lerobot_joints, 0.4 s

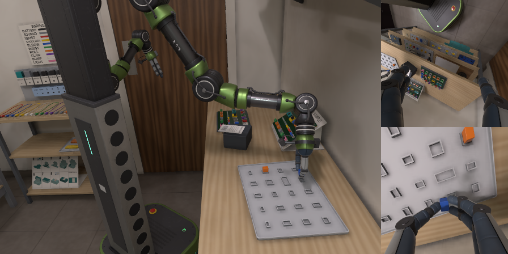R joints 69 23 62 -37 -82 -90, 221 -734 69, 6 2 -100, 89 44 6, 11, tips 0 -14 145, 12 14 146, -12 14 147. L joints 6 -3 130 0 -101 -132, 441 189 270, 0 -48 -88, 68 64 -35, 126, tips 0 75 145, 12 -74 147, -12 -74 147. Torso joints 754. Base. Camera -617 -990 679, 66 61 -44, 64 -76 -10
{"right_j1.pos": 68.6, "right_j2.pos": 23.3, "right_j3.pos": 61.5, "right_j4.pos": -36.7, "right_j5.pos": -82.4, "right_j6.pos": -90.4, "right_grip.pos": 9, "right_thumb_x.pos": 0.0, "right_thumb_y.pos": -14.3, "right_thumb_z.pos": 144.7, "right_index_x.pos": 11.5, "right_index_y.pos": 13.8, "right_index_z.pos": 146.4, "right_middle_x.pos": -11.5, "right_middle_y.pos": 14.2, "right_middle_z.pos": 146.7, "left_j1.pos": 5.7, "left_j2.pos": -3.3, "left_j3.pos": 129.7, "left_j4.pos": -0.2, "left_j5.pos": -100.5, "left_j6.pos": -131.8, "left_grip.pos": 100, "left_thumb_x.pos": 0.0, "left_thumb_y.pos": 75.2, "left_thumb_z.pos": 145.4, "left_index_x.pos": 11.5, "left_index_y.pos": -74.1, "left_index_z.pos": 146.5, "left_middle_x.pos": -11.5, "left_middle_y.pos": -74.1, "left_middle_z.pos": 146.5, "t1.pos": 753.6, "forward.pos": 0.0, "left.pos": 0.0, "turn_left.pos": 0.0}

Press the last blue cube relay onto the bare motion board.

{"right_j1.pos": 57.1, "right_j2.pos": 12.1, "right_j3.pos": 78.4, "right_j4.pos": -26.0, "right_j5.pos": -106.5, "right_j6.pos": -49.5, "right_grip.pos": 0, "right_thumb_x.pos": 0.0, "right_thumb_y.pos": -4.9, "right_thumb_z.pos": 141.0, "right_index_x.pos": 11.5, "right_index_y.pos": 6.7, "right_index_z.pos": 144.0, "right_middle_x.pos": -11.5, "right_middle_y.pos": 7.0, "right_middle_z.pos": 144.2, "left_j1.pos": 5.8, "left_j2.pos": -3.4, "left_j3.pos": 129.8, "left_j4.pos": -0.1, "left_j5.pos": -100.5, "left_j6.pos": -131.8, "left_grip.pos": 100, "left_thumb_x.pos": 0.0, "left_thumb_y.pos": 75.2, "left_thumb_z.pos": 145.4, "left_index_x.pos": 11.5, "left_index_y.pos": -74.1, "left_index_z.pos": 146.5, "left_middle_x.pos": -11.5, "left_middle_y.pos": -74.1, "left_middle_z.pos": 146.5, "t1.pos": 753.6, "forward.pos": -0.1, "left.pos": -0.1, "turn_left.pos": 0.0}
